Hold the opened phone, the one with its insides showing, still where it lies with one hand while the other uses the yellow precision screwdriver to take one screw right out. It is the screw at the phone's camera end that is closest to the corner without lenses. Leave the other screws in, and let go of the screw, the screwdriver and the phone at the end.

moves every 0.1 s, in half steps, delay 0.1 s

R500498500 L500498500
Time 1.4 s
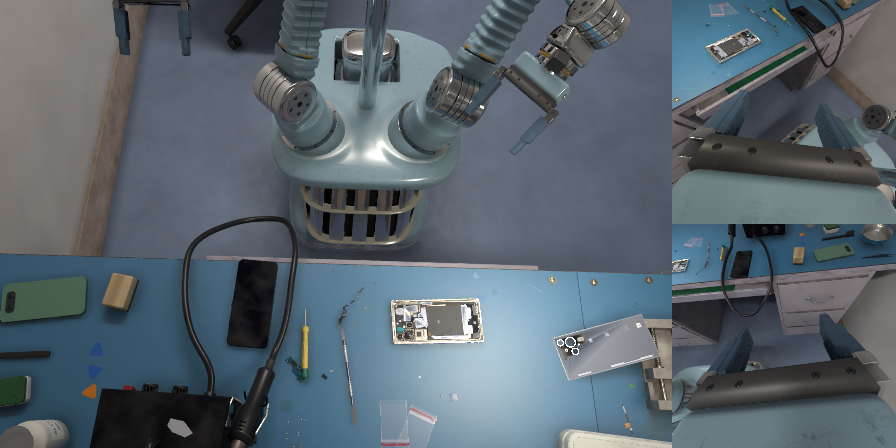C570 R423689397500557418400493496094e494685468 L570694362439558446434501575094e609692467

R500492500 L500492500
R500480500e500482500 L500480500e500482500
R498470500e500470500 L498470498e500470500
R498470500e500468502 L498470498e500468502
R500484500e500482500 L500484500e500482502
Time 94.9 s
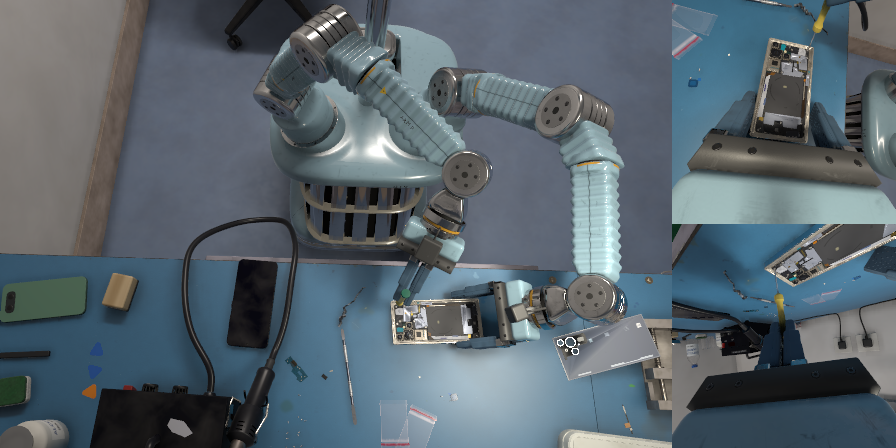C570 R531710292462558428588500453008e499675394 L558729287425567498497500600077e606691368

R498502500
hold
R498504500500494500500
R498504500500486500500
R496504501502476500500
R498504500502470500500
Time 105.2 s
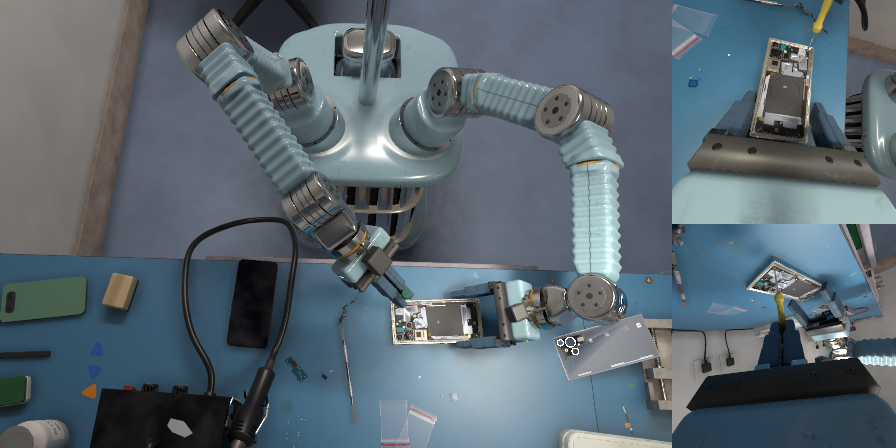C570 R532710292567558453558499582008e452676389 L558729287426567498497500600077e606691368

R500504502500466500500
R498504502500466500500
R498504502498466500500
R500504502498466502500
R500504502500466502500
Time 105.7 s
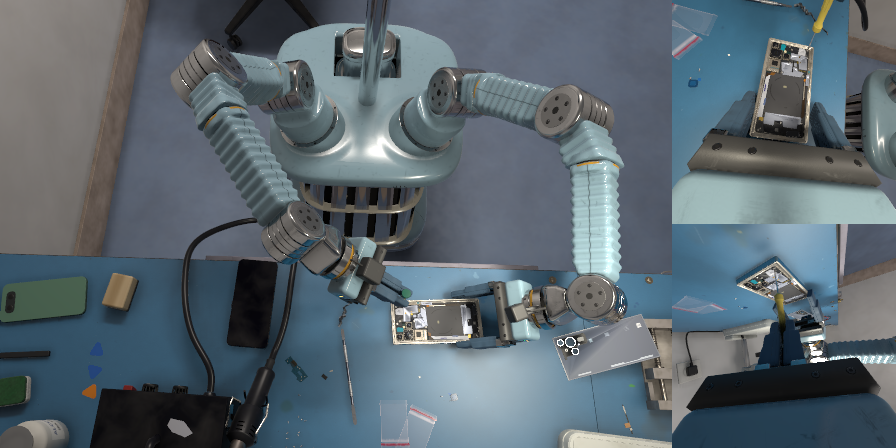C570 R532710293578558475532499595008e450683379 L558729287426567498497500600077e606691368

R500504502500464502500
R500504502500466500500
R500504502498466500500
R500504502498468500500
R500504502500472500500
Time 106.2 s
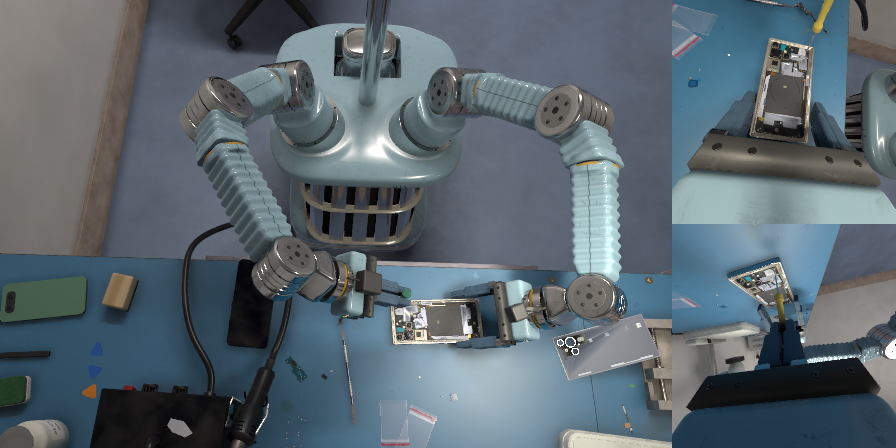C570 R532710293582558499503499600008e453692366 L558729287426567498497500600077e606691368

R500504502500480500500
R500504502498488500500
hold
hold
R500498500
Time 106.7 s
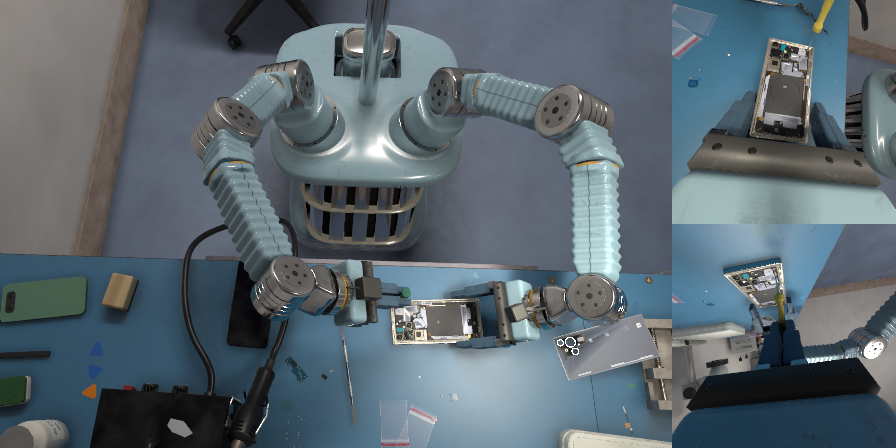C570 R532710293582558506493499600008e456695362 L558729287426567498497500600077e606691368

R500492500500502502500
R500490500500516500500
R500490502500532500500
R498492500498554500500
R498494500498572500500
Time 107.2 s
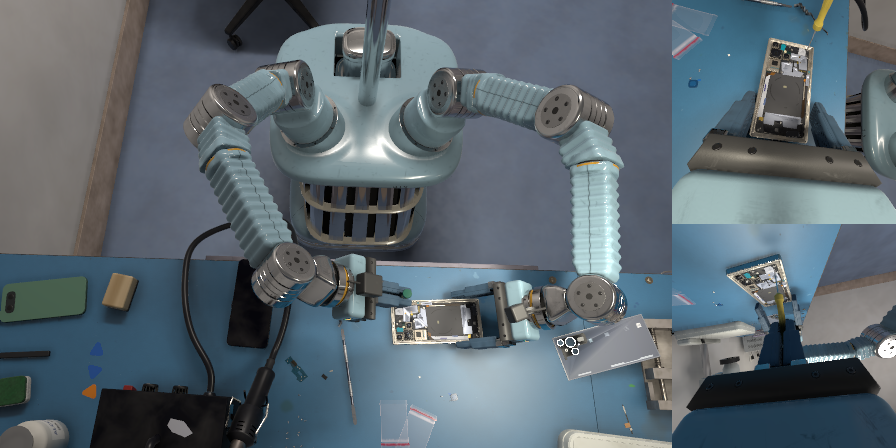C570 R533709292581558490513499599008e452688370 L558729287426567498497500600077e606691369

R496496501498584502500
R496498501500586502500
R496498499500586502500
R494496499498578500500
R496492502498570500500
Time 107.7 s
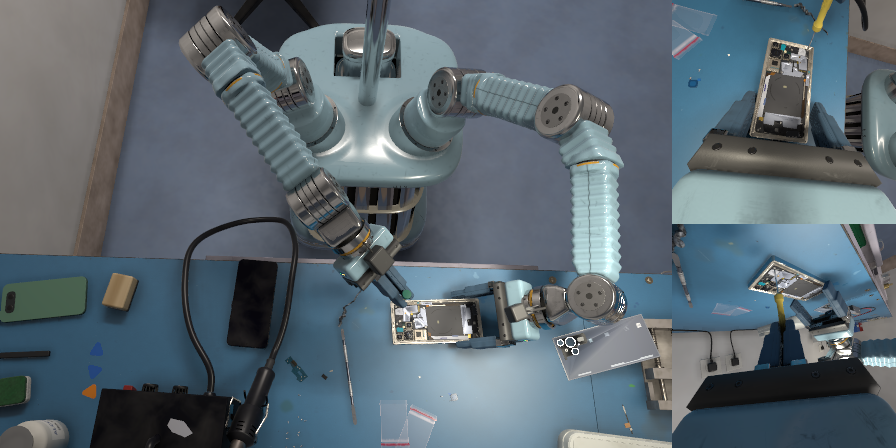C570 R532710292554559440575499566008e457672395 L558729287426567498497500600077e606691368

R496494502498566500500
R498494500498572500500
R498494498498578502500
R496492499498584502500
R496492501496586502500
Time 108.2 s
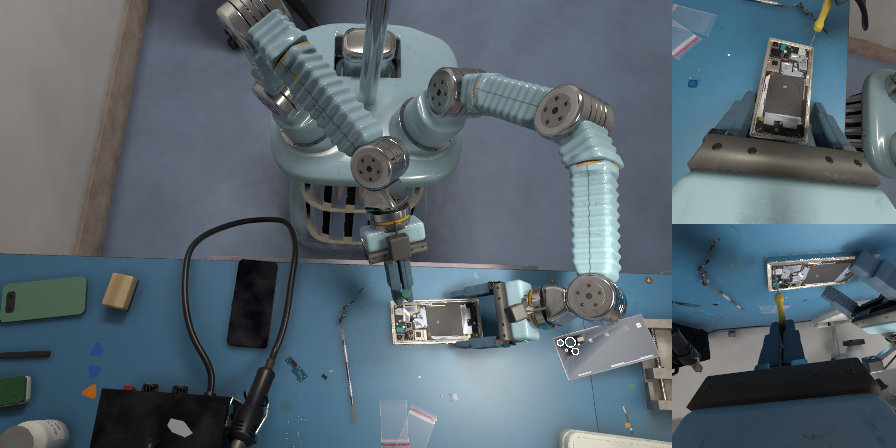C570 R531709292514559421599500517008e470669401 L558729287426567498497500600077e606691368

R496492502496586502500
R498492502496574502500
R499494504498558500500
R497498504498538500500
R499502504
